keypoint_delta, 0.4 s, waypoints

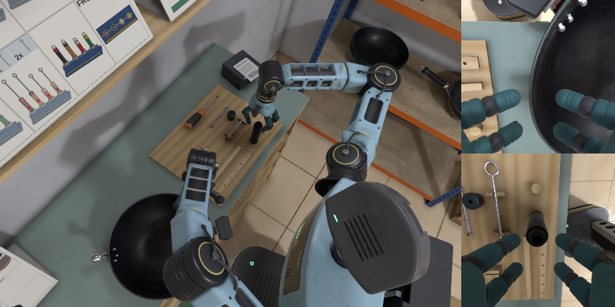R 175 925 607, 1 100 -3, 82 -2 -57, 36, tips 19 -26 131, 19 26 131, -19 26 131, -19 -26 131. L -30 981 336, -10 98 -14, -57 -17 -81, 30, tips 19 23 109, 19 -23 109, -19 -23 109, -19 23 109. Base. Camera 1090, 8 88 46, 100 -9 0

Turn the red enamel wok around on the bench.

R507501505498499505498501505i500501500m500500500r500500500 L499544496497500496502501504t500500500i500500500m500500500r500500500
